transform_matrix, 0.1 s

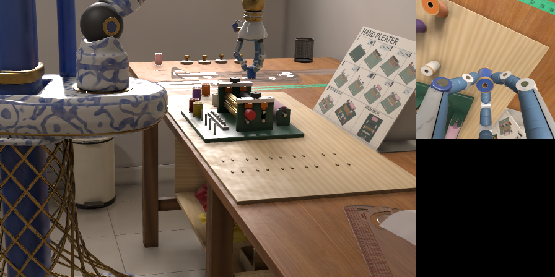R 485 377 918, 1 1 -100, 100 8 1, 23, tips 0 -21 146, 16 10 146, -17 10 146. Base. Camera 312 -1819 1338, 2 96 -29, 100 -1 2
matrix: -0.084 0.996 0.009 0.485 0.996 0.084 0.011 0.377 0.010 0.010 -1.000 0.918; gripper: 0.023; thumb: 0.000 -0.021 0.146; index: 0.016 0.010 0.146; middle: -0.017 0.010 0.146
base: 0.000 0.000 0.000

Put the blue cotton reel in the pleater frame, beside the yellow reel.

matrix: -0.084 0.996 0.000 0.460 0.996 0.084 0.003 0.327 0.003 0.000 -1.000 0.940; gripper: 0.009; thumb: 0.000 -0.010 0.142; index: 0.003 0.001 0.140; middle: -0.006 0.003 0.140
